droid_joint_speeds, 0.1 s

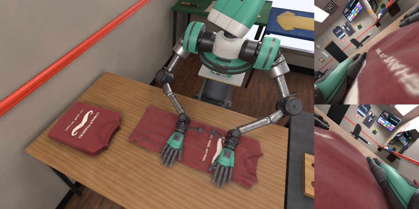R joints 46 25 -60 86 -14 -52 72, 638 -67 745, 43 2 -90, 90 0 43, 29, tips 55 105 73, 27 143 96, 4 154 101, -18 145 97, -40 123 84. L joints 46 42 -63 94 -9 -48 78, 623 166 746, 43 -1 -90, -90 -2 -43, 30, tips 56 -104 74, 27 -144 97, 4 -154 102, -18 -145 97, -40 -123 85. Torso joints 211. Base. Camera 1127 102 1746, -59 -32 -74, -45 89 -3

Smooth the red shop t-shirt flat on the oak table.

[0.00, 0.00, 0.00, 0.00, 0.00, 0.00, 0.00, 0.69, 0.000, 0.000, 0.000, 0.000, 0.000, 0.000, 0.000, 0.000, 0.000, 0.001, -0.010, 0.001, 0.000, 0.000, 0.000, 0.00, 0.00, 0.00, 0.00, 0.00, 0.00, 0.00, 0.68, 0.000, 0.000, 0.000, 0.000, 0.000, 0.000, 0.000, 0.000, 0.000, 0.000, 0.000, 0.000, 0.000, 0.000, 0.000, 0.000, 0.000, 0.000, 0.00]
